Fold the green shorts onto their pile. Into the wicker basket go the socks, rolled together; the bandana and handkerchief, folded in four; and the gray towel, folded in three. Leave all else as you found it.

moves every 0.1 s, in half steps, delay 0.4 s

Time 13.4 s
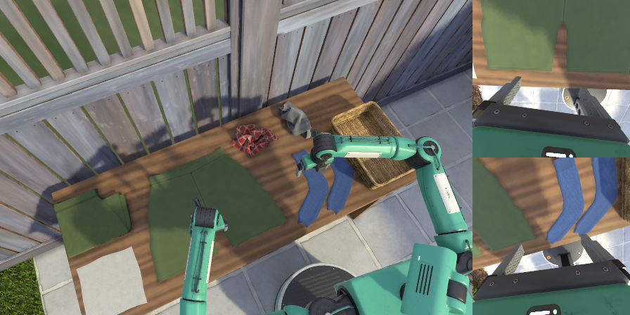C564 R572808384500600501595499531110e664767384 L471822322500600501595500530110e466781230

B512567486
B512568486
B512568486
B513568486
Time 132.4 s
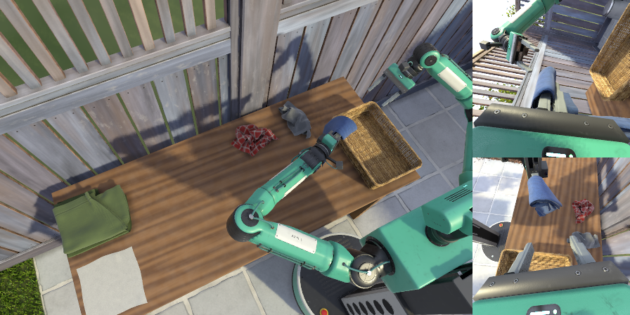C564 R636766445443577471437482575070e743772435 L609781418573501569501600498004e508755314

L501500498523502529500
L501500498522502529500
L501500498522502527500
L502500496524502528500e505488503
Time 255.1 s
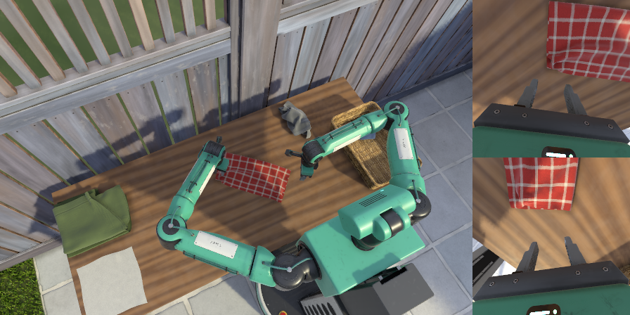C564 R573851400498600499503501600051e660787436 L480853400500600502594501466050e448782312

R454514524500464504500 L538512497503500499500
R453514523498464504500 L539512497503500499500
R453514523498464504500 L539512497503500499500e504502513
R454514524500464504500 L538510497503500499500
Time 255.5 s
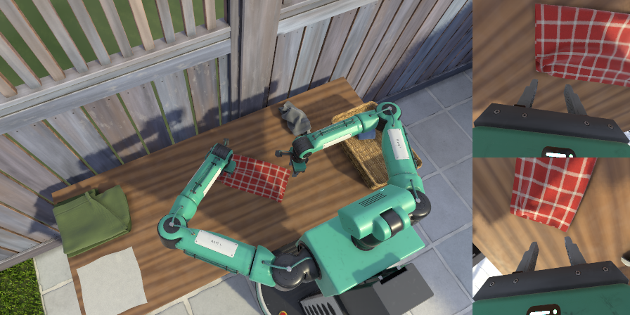C564 R564853405496600497480503598051e655789436 L487855399501600505594501467050e448783313

R453514526500464504500 L538510497503500499500
R454514524499464506500e464506495 L538512497504500497500
R454514524499464506500 L538512497505500498500
R454514524500464504500 L539510497
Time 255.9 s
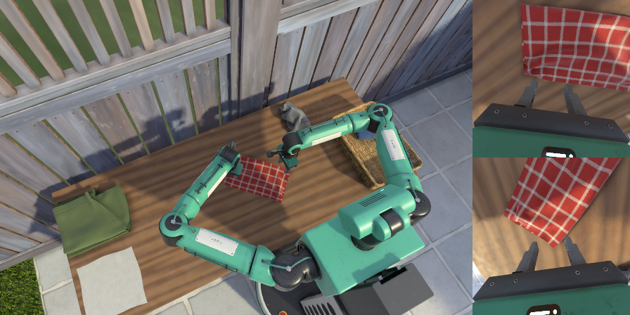C564 R554857410496600494455503589051e648791436 L494858399502600506594501467050e449785315

R454512524500464504500 L539512497503500499500
R454514524500462504500 L539512497503500499500
R454514524498462504500 L538512497503500499500
R455514522498464504500 L538510497503500499500
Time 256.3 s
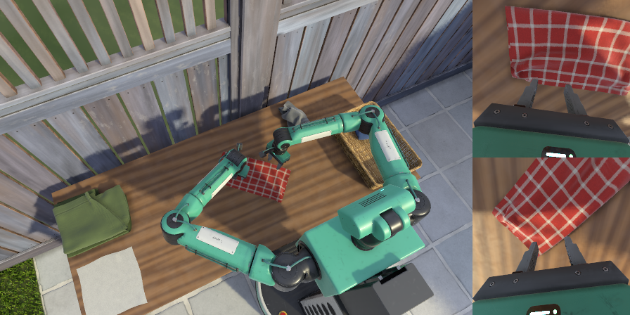C564 R542861416495599491430502572051e637793435 L503861398503600510594501467050e450787318

R457512523500466504500 L536510496503500499500
R461512520500470504500 L533510497503500499500
R472508515500476504500 L526506497503500499500
R484504510501484503500 L518504500
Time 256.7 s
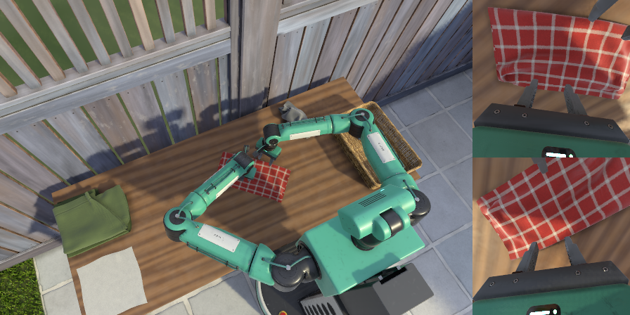C564 R532864422495599488413502550051e628796432 L511864398504599511594500467050e452789321

R493500505 L512500499
hold
R501498498499500502500
hold
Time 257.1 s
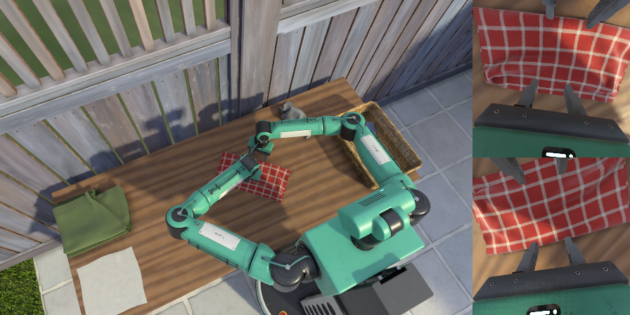C564 R525866425496599487406500533051e621798429 L516866398504599513594500467050e453791323

R503498499
R503500499 L501500498
R503504499 L501504498e501498503
R503512499 L503512499e504502506
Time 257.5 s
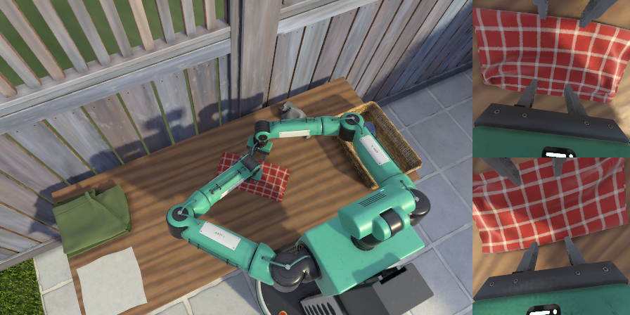C564 R525866425495599487406500533051e621798429 L516866398504599513594500467050e453791324

R504522497 L503522499e503512504
R504532497e492512494 L504532497e501518503
R502536496 L502536496e502518501
R502532496 L501534498
R503526495 L504528497501498498500
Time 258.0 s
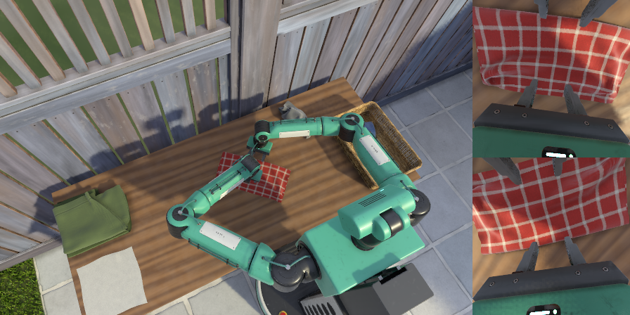C564 R525868425495599487406500533051e621800429 L516868398504599513594500467050e453792324

R504516497 L505516498
L503506499502500501500
R503500499
hold
